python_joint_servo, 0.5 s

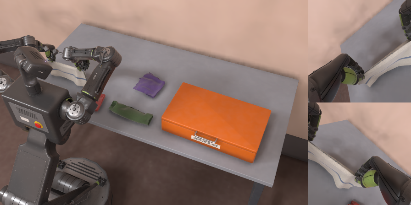R joints 114 8 -107 105 72 -70 98, 450 71 133, -2 3 -100, 100 10 -1, 0, tips 15 38 125, 21 52 126, 5 51 125, -13 47 122, -28 49 109. L joints 112 73 -107 124 71 -64 54, 449 275 133, -1 -5 -100, -100 6 1, 0, tips 15 -38 125, 21 -52 126, 4 -52 126, -12 -47 122, -28 -49 110. Torso joints 332. Base. Camera -788 -1031 1562, 60 30 -74, 42 -91 -2
right.servo_j([1.995, 0.135, -1.872, 1.832, 1.263, -1.230, 1.713])
right.gripper.move(0.000)
right.move_thumb(0.015, 0.038, 0.125)
right.move_index(0.021, 0.052, 0.126)
right.move_middle(0.005, 0.051, 0.125)
right.move_ring(-0.013, 0.047, 0.122)
right.move_little(-0.028, 0.049, 0.109)
left.servo_j([1.961, 1.278, -1.871, 2.173, 1.238, -1.115, 0.941])
left.gripper.move(0.000)
left.move_thumb(0.015, -0.038, 0.125)
left.move_index(0.021, -0.052, 0.126)
left.move_middle(0.004, -0.052, 0.126)
left.move_ring(-0.012, -0.047, 0.122)
left.move_little(-0.028, -0.049, 0.110)
torso.move(0.332)
base.move(0.000, 0.000, 0.000)

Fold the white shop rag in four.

right.servo_j([1.884, 0.110, -1.933, 1.654, 1.240, -1.132, 1.597])
right.move_thumb(0.017, 0.058, 0.117)
right.move_index(0.020, 0.039, 0.121)
right.move_middle(0.005, 0.046, 0.123)
left.servo_j([1.862, 1.161, -1.927, 1.996, 1.201, -0.989, 0.922])
left.move_thumb(0.017, -0.060, 0.117)
left.move_index(0.020, -0.039, 0.121)
left.move_middle(0.004, -0.045, 0.123)
torso.move(0.334)
